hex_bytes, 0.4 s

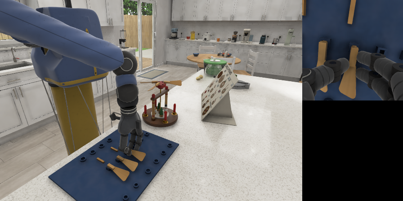R -82 485 572, 0 100 4, 45 -4 89, 10, tips 0 -17 177, 15 15 178, -15 16 178. Base. Camera 530, 0 42 91, 100 0 0

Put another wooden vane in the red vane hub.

80380677E800800800FFF800800800800800800800800800800800800
